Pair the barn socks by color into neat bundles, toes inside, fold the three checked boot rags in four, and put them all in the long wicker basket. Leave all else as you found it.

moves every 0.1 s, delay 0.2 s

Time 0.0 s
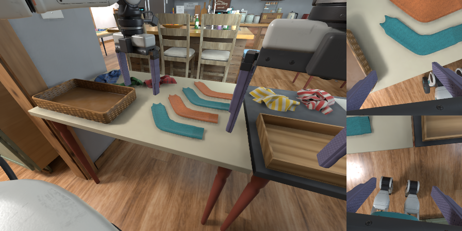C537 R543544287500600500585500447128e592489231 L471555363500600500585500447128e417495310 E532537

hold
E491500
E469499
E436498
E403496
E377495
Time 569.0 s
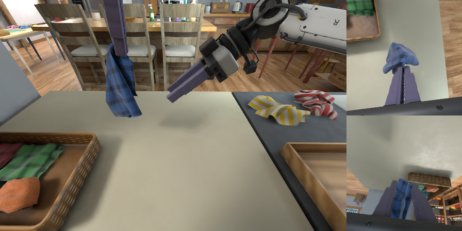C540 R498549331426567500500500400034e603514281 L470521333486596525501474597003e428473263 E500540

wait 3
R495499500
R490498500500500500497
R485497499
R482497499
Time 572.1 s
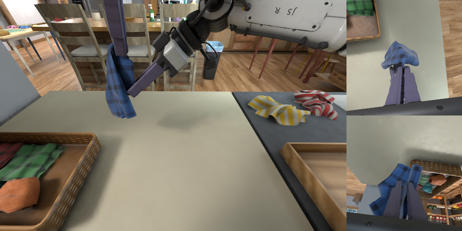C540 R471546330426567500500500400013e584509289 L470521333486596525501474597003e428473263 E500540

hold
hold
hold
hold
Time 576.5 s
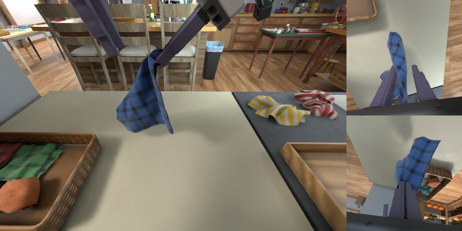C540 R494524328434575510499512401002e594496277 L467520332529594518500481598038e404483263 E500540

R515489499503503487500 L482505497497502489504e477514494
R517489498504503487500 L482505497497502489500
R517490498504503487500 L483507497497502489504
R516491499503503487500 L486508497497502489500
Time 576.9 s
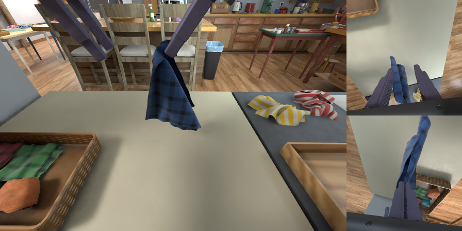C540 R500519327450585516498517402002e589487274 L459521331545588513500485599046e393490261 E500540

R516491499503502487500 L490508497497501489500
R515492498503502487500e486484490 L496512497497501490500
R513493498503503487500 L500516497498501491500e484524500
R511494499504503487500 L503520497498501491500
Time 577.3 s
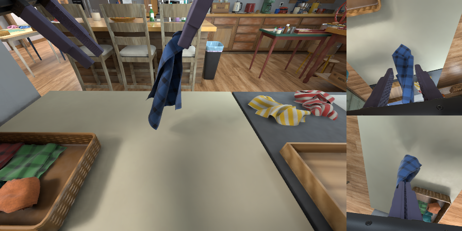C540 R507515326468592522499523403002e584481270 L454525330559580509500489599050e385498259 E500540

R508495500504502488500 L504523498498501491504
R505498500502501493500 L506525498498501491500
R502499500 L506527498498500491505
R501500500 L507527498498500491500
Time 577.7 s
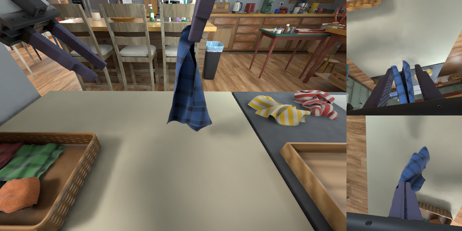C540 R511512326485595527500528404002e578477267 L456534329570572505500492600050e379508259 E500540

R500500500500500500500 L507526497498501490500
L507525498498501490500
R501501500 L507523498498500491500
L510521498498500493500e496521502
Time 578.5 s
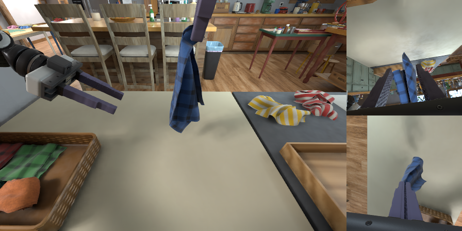C540 R512512326486595527500528404002e578477267 L463555327585553501500498600055e374526259 E500540

R501500500 L510511499498500495500
L506506499
hold
L500500500
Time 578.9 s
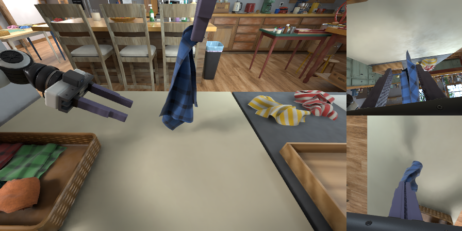C540 R512513326486595527500527404002e578477267 L469561326588547500500500600055e374531260 E500540

hold
hold
hold
hold
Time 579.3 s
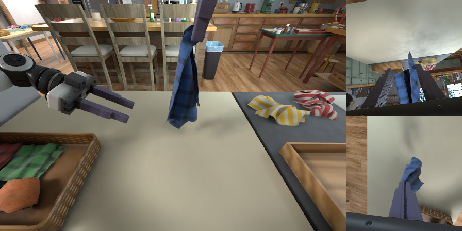C540 R512513326486595527500528404002e578477267 L469561326588547500500500600055e374531260 E500540

hold
hold
hold
hold
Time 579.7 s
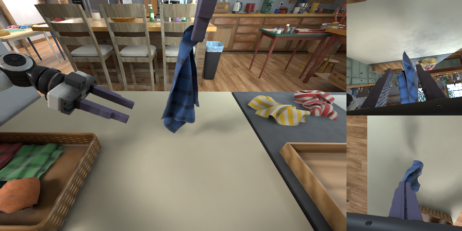C540 R512513326486595527500528404002e578477267 L469561326588547500500500600055e374531260 E500540

hold
hold
hold
hold
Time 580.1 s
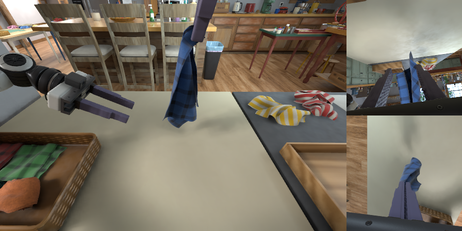C540 R512513326486595527500528404002e578477267 L469561326588547500500500600055e374531260 E500540

hold
hold
hold
hold
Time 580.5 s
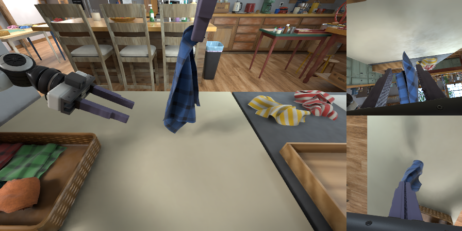C540 R512513326486595527500528404002e578477267 L469561326588547500500500600055e374531260 E500540

hold
hold
hold
hold
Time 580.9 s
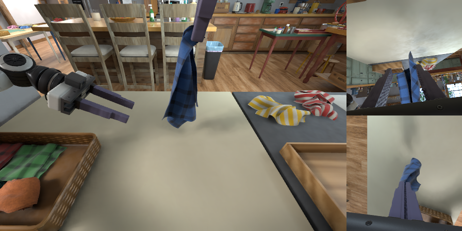C540 R512513326486595527500528404002e578477267 L469561326588547500500500600055e374531260 E500540

hold
hold
hold
hold
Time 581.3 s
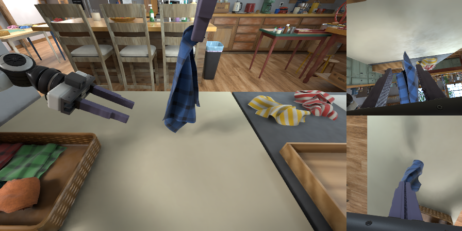C540 R512513326486595527500528404002e578477267 L469561326588547500500500600055e374531260 E500540

hold
hold
hold
hold
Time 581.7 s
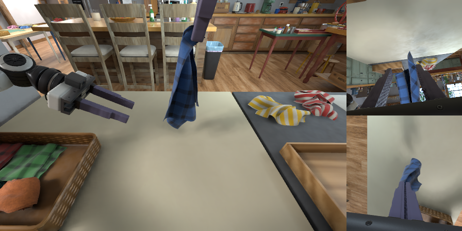C540 R512513326486595527500528404002e578477267 L469561326588547500500500600055e374531260 E500540

hold
hold
hold
hold
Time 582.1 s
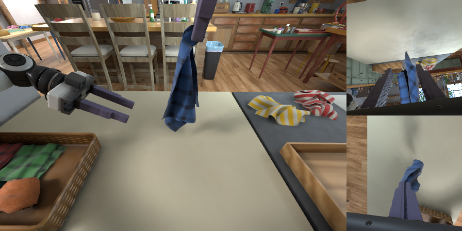C540 R512513326486595527500528404002e578477267 L469561326588547500500500600055e374531260 E500540

hold
hold
hold
hold
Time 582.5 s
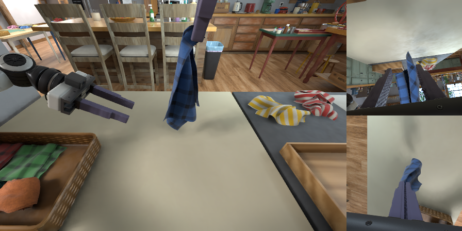C540 R512513326486595527500528404002e578477267 L469561326588547500500500600055e374531260 E500540

hold
hold
hold
hold
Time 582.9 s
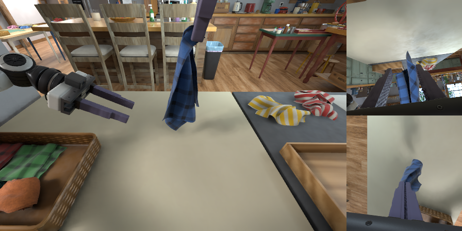C540 R512513326486595527500528404002e578477267 L469561326588547500500500600055e374531260 E500540

hold
hold
hold
hold
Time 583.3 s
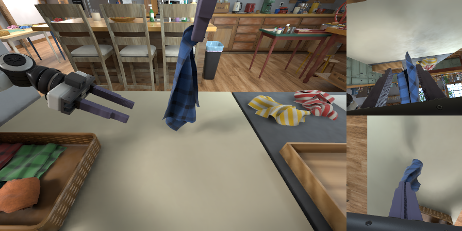C540 R512513326486595527500528404002e578477267 L469561326588547500500500600055e374531260 E500540

hold
hold
hold
hold
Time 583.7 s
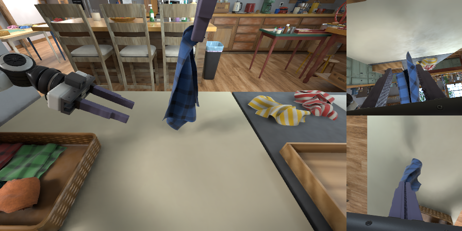C540 R512513326486595527500528404002e578477267 L469561326588547500500500600055e374531260 E500540

hold
hold
hold
R500500500500502500500 L501500500500499501500
R500500500500504500500 L501499500500498502500
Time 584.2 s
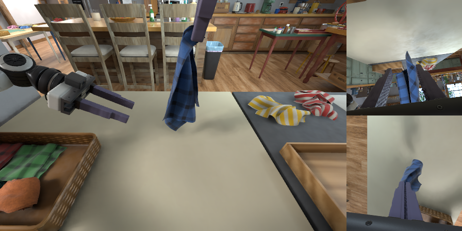C540 R512513326486595527500528404002e578477267 L469561326588547500500500600055e374531260 E500540

R500499499500505500500 L502499500500498502500
R500499499501505500500 L502500500500498502500
R500500500501507500500 L503500500500497502500
R500500500500508500500 L503499500500497502500
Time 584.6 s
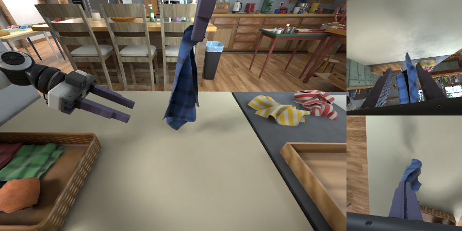C540 R512512326488595528493528404002e578476266 L470561326587549502497500600055e374530260 E500540

R499500499500509500500 L503499500499498503500
R499500499500510500500 L503499500499498503500
R500500499500510500500 L504499499500497502500
R500500499500510500500 L504499499500497502500
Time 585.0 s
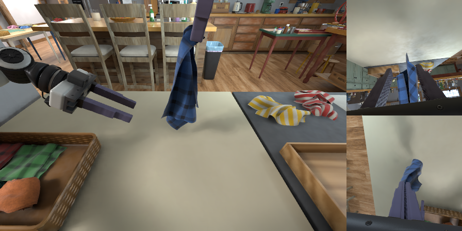C540 R512512325492595530480528406002e575475265 L471560326585553505493501600055e374528259 E500540

R499500499500509500500 L504499500500498502500
R499500499500509500500 L504499500500498502500
R500500499500510500500 L504500500500498503500
R500500499500510500500 L505499499500498502497
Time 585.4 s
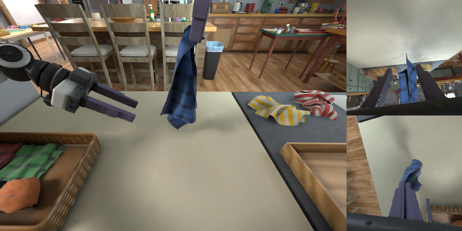C540 R512513325496595530467528410002e573473264 L473560326583555508489501599055e374527259 E500540

R500500499500510500500 L505498500500497502500
R500500499500510500500e491496495 L504499500499497502500
R499499499500509500500 L504499499499498502500
R499499499500509500500 L505499500500498502500
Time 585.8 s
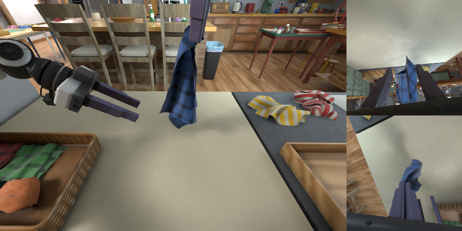C540 R512512325501595530453527416002e570472263 L475559326580558511485501599052e374525259 E500540

R500500499500510500500 L505499500500497503500
R500501499500510500500 L504499499500497503500
R500500499500509500500 L504499499500498502500
R500500499500509500500 L504499500499498502500
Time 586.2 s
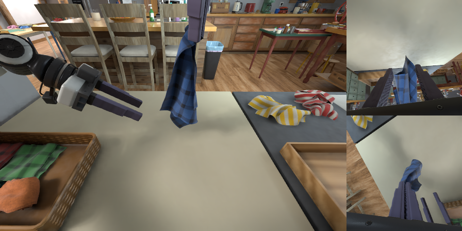C540 R512512324505595530442527423002e566471262 L477559326578561514482500598052e375523260 E500540

R499500499500510500500 L503499500499498502500
R499500500501510500500 L503500500500498502500
R500500500501507500500 L503500500500497502500
R501500499500505500500 L502499500500497503497
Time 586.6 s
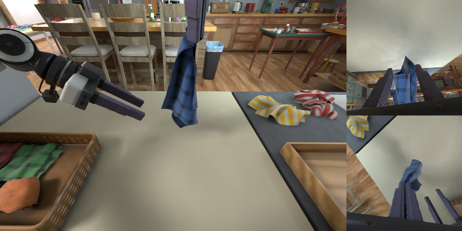C540 R511512324509595529431527433002e563470262 L478559326575564516479501598052e376521261 E500540

R500500499500505500500 L502499500500498503500
R499500499500505500500 L501500500500498502500
L501500500500499501497
L500500500
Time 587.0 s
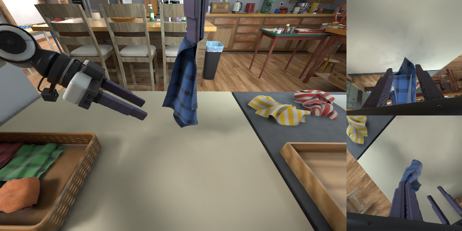C540 R511512323512595529426528438002e561470261 L479558326572567519475500597051e377519261 E500540

hold
hold
hold
hold
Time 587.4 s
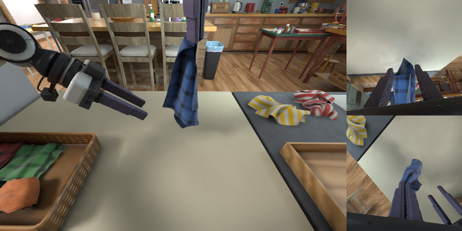C540 R511512323512595528426528439002e561470262 L479558326572567519475500597049e377519261 E500540

hold
hold
hold
hold
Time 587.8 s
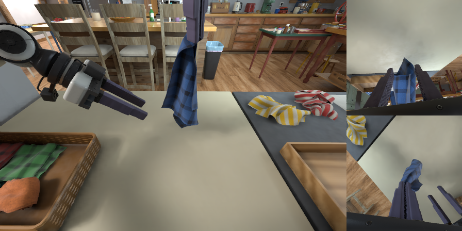C540 R511512323512595528426528439002e561470262 L479558326572567519475500597049e377519261 E500540

hold
L504500502
L509500505500500500496e506494507
L513501508
L515501509500500500493
L516501509
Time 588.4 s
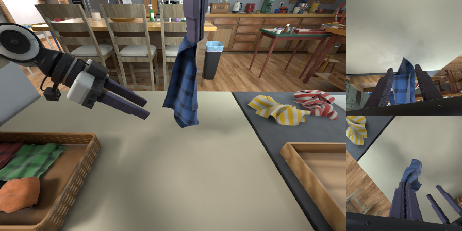C540 R511513323512595529426528439002e561470262 L482559327572567519475500597049e379517264 E500540

L517501509500499500496
L518501507
L519501505500500500496
L518501504
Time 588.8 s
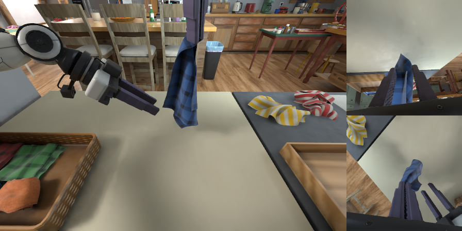C540 R511513323512595528426528439002e561470262 L489559331572567519474500597038e385516270 E500540

L515501504
L509500502
hold
hold
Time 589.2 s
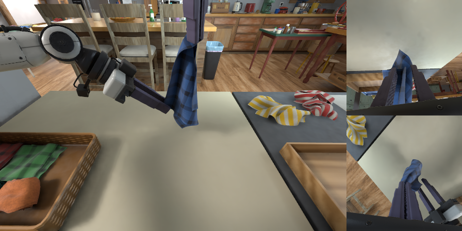C540 R511513323512595528426528439002e561470262 L496560333572567519475500597034e389515274 E500540

L499500500500500500493
hold
L500500500
hold
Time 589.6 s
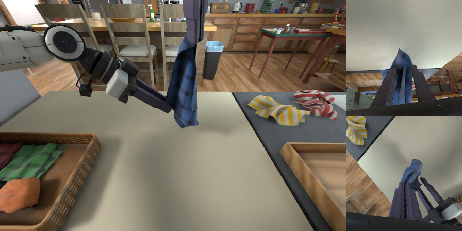C540 R511513323512595528426528439002e561470262 L496560333572567519474500597028e389515274 E500540

L500500500500500500492
hold
L500500500500500500493
hold
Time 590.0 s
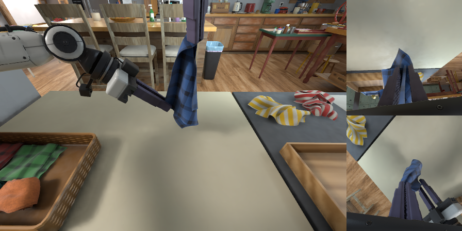C540 R511513323512595528426528439002e561470262 L496560333572567519474500597019e389515274 E500540

L500500500500500500494
L500500500500500500494
L500500500500500500495
hold
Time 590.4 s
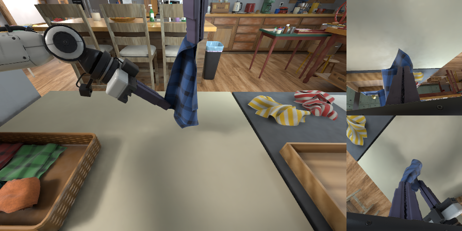C540 R511513323512595528426528439002e561470262 L496560333572567519474500597002e389515274 E500540

hold
hold
hold
hold
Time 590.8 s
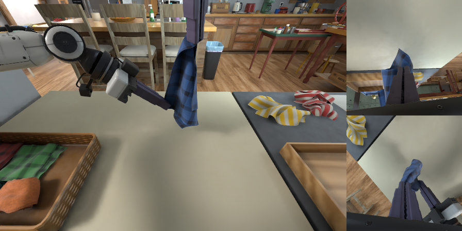C540 R511513323512595528426528439002e561470262 L496560333572567519474500597002e389515274 E500540

R501501500500496502500 L497498499501501503500
R502502499501492504500 L494496498502501506500
R504503498502490505500 L492495497502501507500e503486496
R504503498502490505500 L489495497501501507500
R504504498501490505500 L487493497501501507500
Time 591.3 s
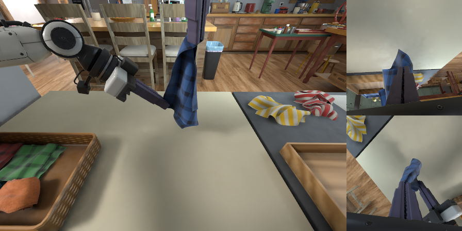C540 R512513323506595530430526433002e568470261 L495559332568571519475497597002e389511273 E500540

R505505498500490505500 L486492496502502507500
R506506498501490505500 L485491495502502508500
R505506498501490505500e524504497 L484491495501501508500
R505506497501490504500e523505497 L484491496501501507500
